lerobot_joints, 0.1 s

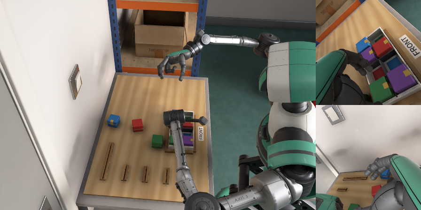R joints 52 81 -30 116 124 -39 31, 508 -179 241, -5 88 -48, 99 10 8, 61, tips 15 9 125, 24 85 126, 6 85 125, -10 40 66, -21 39 59. L joints 95 39 -81 111 93 -61 -11, 451 -19 85, 1 1 -100, -16 99 1, 58, tips 15 -9 124, 24 -83 126, 7 -83 125, -10 -41 59, -22 -41 54. Torso joints 180. Base. Camera 345 778 1016, 16 -70 -70, -97 -23 1
{"right_j1.pos": 52.1, "right_j2.pos": 81.1, "right_j3.pos": -30.0, "right_j4.pos": 116.1, "right_j5.pos": 124.0, "right_j6.pos": -39.0, "right_j7.pos": 31.2, "right_grip.pos": 63, "right_thumb_x.pos": 14.9, "right_thumb_y.pos": 8.8, "right_thumb_z.pos": 124.9, "right_index_x.pos": 23.9, "right_index_y.pos": 84.6, "right_index_z.pos": 125.8, "right_middle_x.pos": 6.4, "right_middle_y.pos": 84.5, "right_middle_z.pos": 125.4, "right_ring_x.pos": -9.8, "right_ring_y.pos": 40.5, "right_ring_z.pos": 66.0, "right_little_x.pos": -21.0, "right_little_y.pos": 39.1, "right_little_z.pos": 59.3, "left_j1.pos": 94.6, "left_j2.pos": 39.2, "left_j3.pos": -80.5, "left_j4.pos": 110.7, "left_j5.pos": 92.8, "left_j6.pos": -60.5, "left_j7.pos": -11.5, "left_grip.pos": 61, "left_thumb_x.pos": 14.9, "left_thumb_y.pos": -9.3, "left_thumb_z.pos": 124.3, "left_index_x.pos": 23.9, "left_index_y.pos": -82.8, "left_index_z.pos": 125.6, "left_middle_x.pos": 6.8, "left_middle_y.pos": -82.9, "left_middle_z.pos": 125.1, "left_ring_x.pos": -9.9, "left_ring_y.pos": -41.2, "left_ring_z.pos": 59.1, "left_little_x.pos": -21.9, "left_little_y.pos": -40.6, "left_little_z.pos": 53.6, "t1.pos": 180.3, "forward.pos": 0.0, "left.pos": 0.0, "turn_left.pos": 0.0}

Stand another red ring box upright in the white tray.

{"right_j1.pos": 52.0, "right_j2.pos": 81.1, "right_j3.pos": -30.0, "right_j4.pos": 116.1, "right_j5.pos": 124.1, "right_j6.pos": -39.0, "right_j7.pos": 31.1, "right_grip.pos": 63, "right_thumb_x.pos": 15.0, "right_thumb_y.pos": 8.5, "right_thumb_z.pos": 124.9, "right_index_x.pos": 23.9, "right_index_y.pos": 84.8, "right_index_z.pos": 125.8, "right_middle_x.pos": 6.4, "right_middle_y.pos": 84.7, "right_middle_z.pos": 125.5, "right_ring_x.pos": -9.9, "right_ring_y.pos": 40.7, "right_ring_z.pos": 65.3, "right_little_x.pos": -21.6, "right_little_y.pos": 39.2, "right_little_z.pos": 58.9, "left_j1.pos": 96.3, "left_j2.pos": 36.4, "left_j3.pos": -80.5, "left_j4.pos": 107.6, "left_j5.pos": 90.5, "left_j6.pos": -61.3, "left_j7.pos": -9.8, "left_grip.pos": 62, "left_thumb_x.pos": 15.0, "left_thumb_y.pos": -8.1, "left_thumb_z.pos": 124.3, "left_index_x.pos": 23.9, "left_index_y.pos": -83.9, "left_index_z.pos": 125.5, "left_middle_x.pos": 6.7, "left_middle_y.pos": -83.9, "left_middle_z.pos": 125.1, "left_ring_x.pos": -10.0, "left_ring_y.pos": -40.6, "left_ring_z.pos": 63.3, "left_little_x.pos": -20.8, "left_little_y.pos": -39.4, "left_little_z.pos": 57.4, "t1.pos": 180.3, "forward.pos": -0.1, "left.pos": 0.0, "turn_left.pos": 0.0}
